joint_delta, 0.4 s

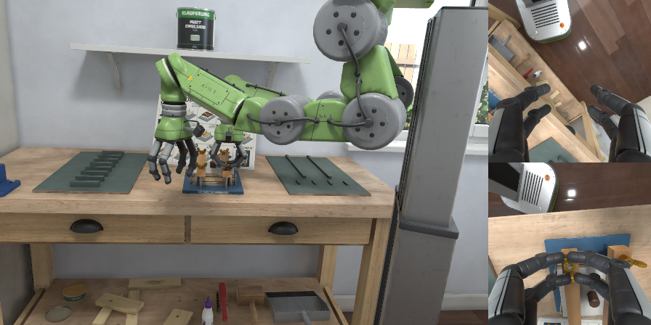R joints -4 -37 96 42 45 -127 27, 452 -169 966, 1 0 -100, 93 38 1, 1, tips 17 -13 130, 18 4 130, -18 13 132, -18 -4 130. L joints -10 -22 93 40 56 -143 -39, 482 127 1024, 0 -1 -100, 25 97 -1, 60, tips 18 38 147, 18 -38 147, -18 -38 146, -18 38 146. Torso joints 794. Base. Camera 20 953 1323, 30 -91 -27, -94 -33 6

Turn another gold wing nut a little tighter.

R545553472525562412333514t501494499i500511500m500505499r500489500 L500502499499500500500501i500500500m500500500r500500500 B500500500
